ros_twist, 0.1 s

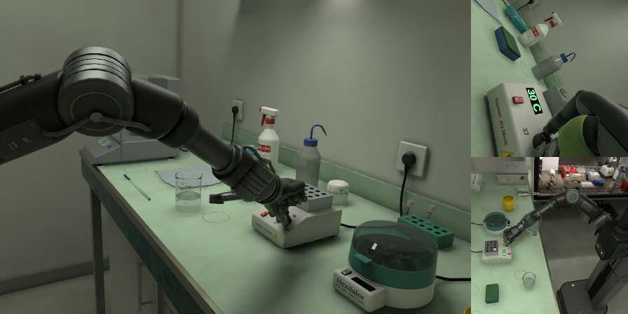R 676 -176 72, 45 0 -89, 73 58 36, 7, tips 15 34 113, 20 63 112, 6 50 62, -12 46 56, -26 44 52. Camera 148 -805 414, 51 82 -26, 86 -52 5

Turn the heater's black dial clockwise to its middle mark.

twist: {linear: {x: -0.009, y: 0.025, z: -0.019}, angular: {x: 0.18, y: 0.04, z: -0.30}}
gripper: {position: 0.000}
thumb: {thumb_x: 0.000, thumb_y: 0.000, thumb_z: 0.000}
index: {index_x: 0.000, index_y: 0.000, index_z: 0.000}
middle: {middle_x: 0.000, middle_y: 0.000, middle_z: 0.000}
ring: {ring_x: 0.000, ring_y: 0.000, ring_z: 0.000}
little: {little_x: 0.000, little_y: 0.000, little_z: 0.000}
